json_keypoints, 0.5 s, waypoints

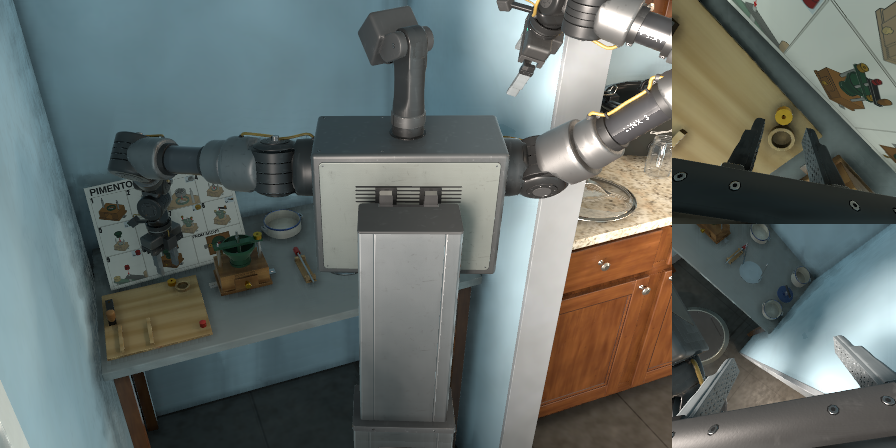R 217 -225 715, 52 20 -83, 85 -22 48, 110. L 385 654 75, 0 -1 -100, 84 -54 0, 44. Base. Camera -1101 55 1201, 83 6 -55, 6 -100 -3
{"right": {"points": [155.1, -248.8, 814.3, 162.0, -210.2, 683.6, 272.6, -239.2, 745.5]}, "left": {"points": [385.2, 655.4, 194.7, 412.0, 637.2, 74.7, 357.8, 671.6, 74.6]}, "base": [0.0, 0.0, 0.000]}

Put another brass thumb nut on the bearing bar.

{"right": {"points": [154.9, -249.7, 814.0, 161.8, -211.0, 683.3, 272.4, -240.1, 745.2]}, "left": {"points": [384.3, 653.0, 142.2, 411.5, 635.1, 22.3, 357.6, 670.0, 22.1]}, "base": [-0.1, 0.0, 0.000]}
